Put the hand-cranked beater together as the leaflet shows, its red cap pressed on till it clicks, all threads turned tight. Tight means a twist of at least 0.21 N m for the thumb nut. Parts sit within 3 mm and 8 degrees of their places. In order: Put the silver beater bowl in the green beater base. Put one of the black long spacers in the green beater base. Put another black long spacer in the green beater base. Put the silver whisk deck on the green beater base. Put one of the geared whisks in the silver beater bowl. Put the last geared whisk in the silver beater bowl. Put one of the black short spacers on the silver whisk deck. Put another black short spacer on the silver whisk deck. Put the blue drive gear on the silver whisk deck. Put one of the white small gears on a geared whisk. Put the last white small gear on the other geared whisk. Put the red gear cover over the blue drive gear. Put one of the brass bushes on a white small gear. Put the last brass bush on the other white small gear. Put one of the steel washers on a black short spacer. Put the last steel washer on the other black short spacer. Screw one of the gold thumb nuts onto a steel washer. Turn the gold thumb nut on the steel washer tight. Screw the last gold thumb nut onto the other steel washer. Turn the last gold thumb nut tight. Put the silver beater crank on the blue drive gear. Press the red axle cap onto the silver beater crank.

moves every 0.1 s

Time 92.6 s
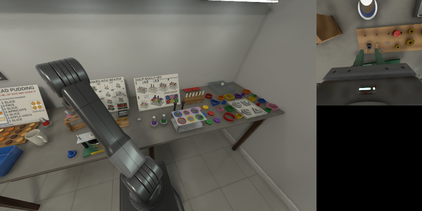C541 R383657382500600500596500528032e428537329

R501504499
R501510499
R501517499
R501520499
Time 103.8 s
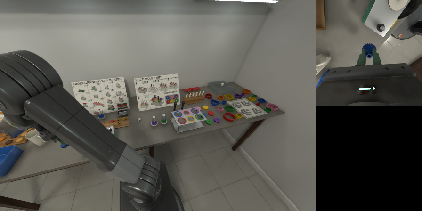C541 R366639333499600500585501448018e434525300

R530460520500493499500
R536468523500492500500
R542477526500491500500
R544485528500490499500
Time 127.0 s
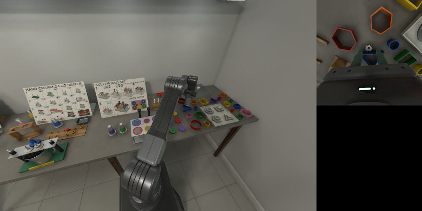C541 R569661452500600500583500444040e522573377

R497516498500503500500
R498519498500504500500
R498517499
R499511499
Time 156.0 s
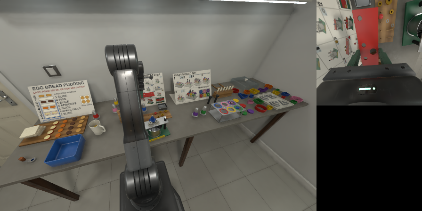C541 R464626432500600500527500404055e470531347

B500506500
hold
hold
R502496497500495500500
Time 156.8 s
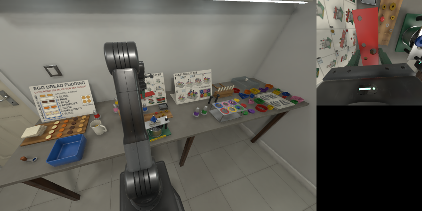C541 R466625428500600500550500413055e471528343

R511497479500460500500
R511498479500458500500
R511499478500458500500
R511499478500458500500
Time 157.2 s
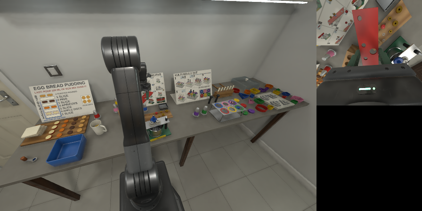C541 R471624420500600500590500457055e474523336

R511499478500459500500
R510499479500459500500
R510499479500458500500
R511499478500458500500
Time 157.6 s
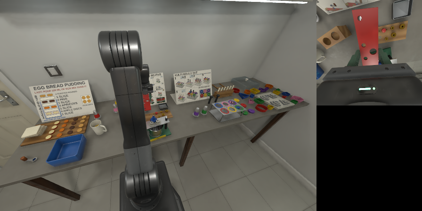C541 R476624410499600500596500527055e477519329

R511499478500458499500
R511499478500458499500
R511499478500458500500
R511499478500459500500
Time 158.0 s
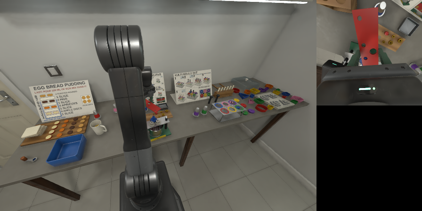C541 R481624401500600500561500579055e479517322

R511499479500459500500
R511499479500458500500
R510500478500458500500
R510500479500461500500
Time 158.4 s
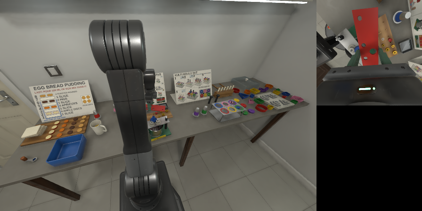C541 R486624392499600500503500600055e481514315

R509501482500465500500
R507501487500474500500
R504501491500484499500
R502501496500492499500
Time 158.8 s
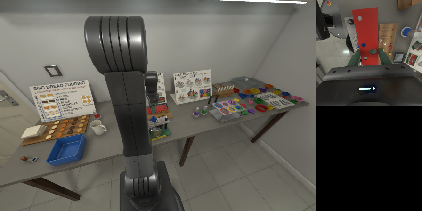C541 R489625387499600500466500594055e483513311

R500500498
hold
hold
R502503492
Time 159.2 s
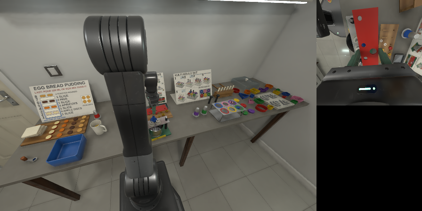C541 R489625385500600500462500592055e483513310

R505506483
R507507479
R507507481
R504508489
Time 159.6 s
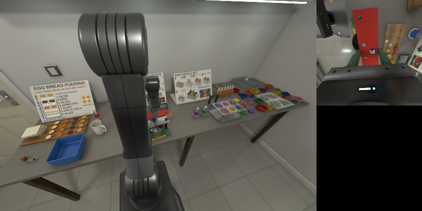C541 R492628379500600500462500592055e483512306

R501508496
R500509499
R500510499
R500510499
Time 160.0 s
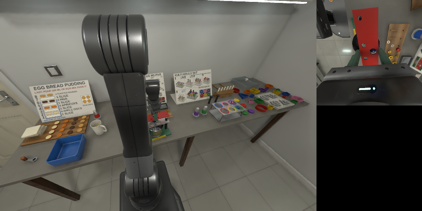C541 R492633377500600500462500592055e483513309

R500508500
R500504500
hold
hold
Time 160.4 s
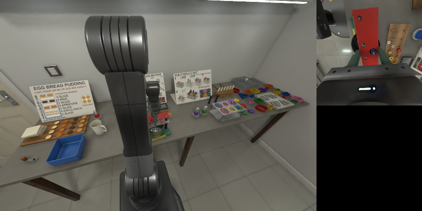C541 R492635378500600500462500592055e483513310

R500504499
R499510499
R499512499
R500510499
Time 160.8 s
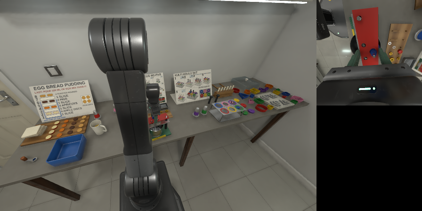C541 R492639377500600500462500592055e483514313

R500506499
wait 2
R499503499
R498502499
R499502498
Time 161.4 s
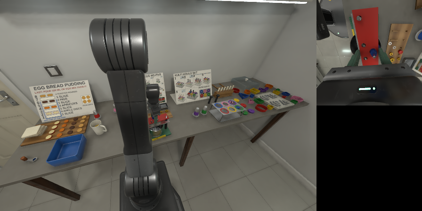C541 R492639378500600500462500592055e483514314

R500502498
R501502499
R501502499500500501500
R501502500
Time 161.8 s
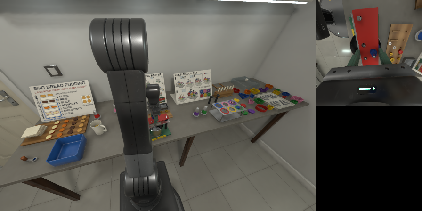C541 R492639378500600500462500592055e483514314

R500502501
R499501501
R498499500
R499499499
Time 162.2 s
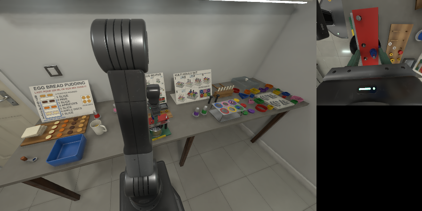C541 R492640378499600500462500592055e483514315

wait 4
R499499499
hold
hold
R499500499500500500515
hold
hold
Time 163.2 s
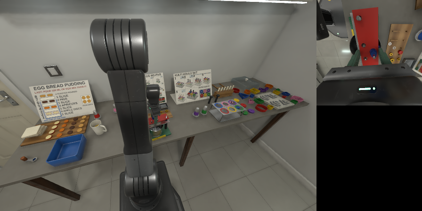C541 R492640378500600500461500592056e483514314

hold
hold
hold
R500496500
R500489500
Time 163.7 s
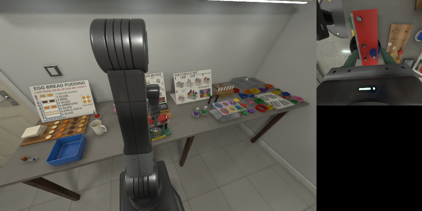C541 R492640377499600500462500592070e483514314

R500477501
R501465503500501500500
R504465514500506500462
R509476531500512500500
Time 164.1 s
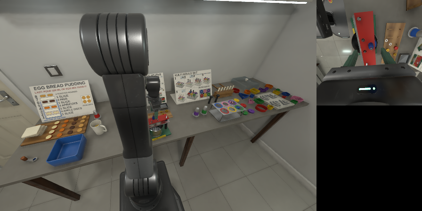C541 R493626381499600500465499594070e484512307

R512492544500516500500
R513506548499518500500
R512518546500517499500
R511529541501515499500
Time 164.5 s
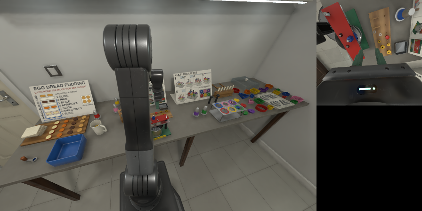C541 R497626398499600499487501599036e484517325

R508537532501512500500
R506542523501509500500
R504544515501506500500
R502544508500504500500
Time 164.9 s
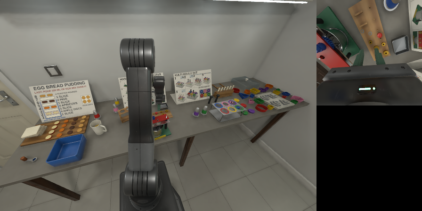C541 R500643411500600500503500600032e485527343

R500537503
R500526500
R500514499
R500505499501500500500
